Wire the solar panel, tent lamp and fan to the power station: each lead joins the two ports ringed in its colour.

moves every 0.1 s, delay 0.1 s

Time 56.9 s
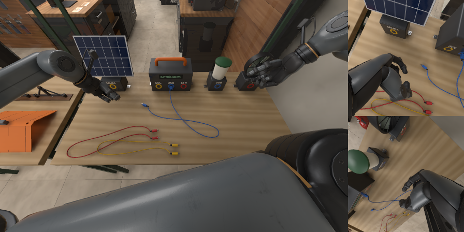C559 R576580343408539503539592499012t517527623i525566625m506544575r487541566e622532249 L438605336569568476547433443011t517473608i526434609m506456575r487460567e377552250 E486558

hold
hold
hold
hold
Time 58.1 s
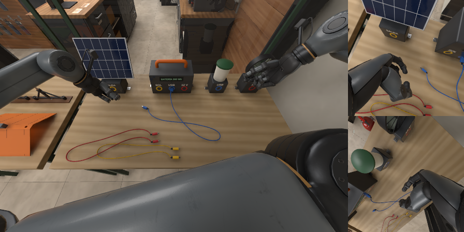C558 R572580342409541503541591503012t517527623i525566625m506544575r487541566e621532252 L438604336569569476547433443011t517473608i526434609m506456575r487460567e376552253 E486558

R452507489511496492500
R450508490512495492500e500501504
R450510492511495492500
R449512493511495492500
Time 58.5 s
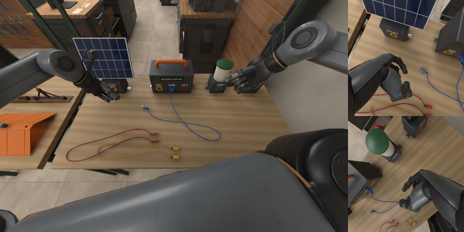C558 R552584339414551505551584521012t517527623i525566625m506544575r487541566e621532252 L438604336569569476547433443011t517473608i526434609m506456575r487460567e376552253 E486558

R450514494511495492500
R450515495512495492500
R450516496511496493500
R451518498510496493500
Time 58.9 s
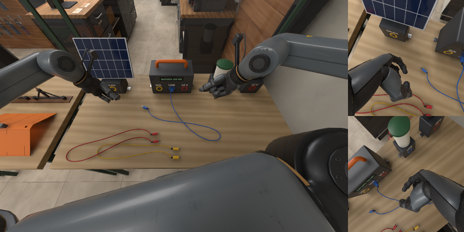C558 R530591336421561508559571539012t517527623i525566625m506544575r487541566e620527265 L438604336569569476547433443011t517473608i526434609m506456575r487460567e376552253 E486558

R452521499510496493500
R453523500511496493500e461488570
R454524502511496492500e450489570
R454524503510496492500e441496566
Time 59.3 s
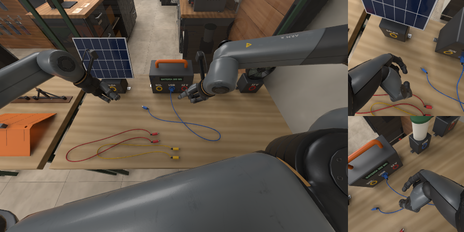C558 R509601336427567513563557553012t517527623i525566625m506544575r487541566e609522293 L438604336569569476547433443011t517473608i526434609m506456575r487460567e376552253 E486558

R454526503510497493500e437503558
R455526505510497493500e434510548
R457527505510497493500e434515539
R459527504509497494500e438518529
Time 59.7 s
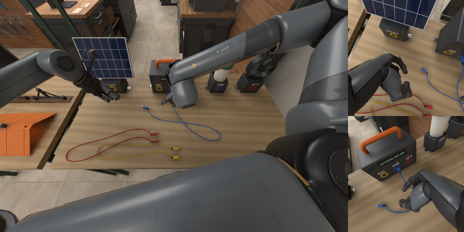C558 R490612339434573520565541565012t517527623i525566625m506544575r487541566e582523318 L438604336569569476547433443011t517473608i526434609m506456575r487460567e376552253 E486558

R463525504508497494500
R471520504507498495500
R479514503505498497500
R490507501503499498500
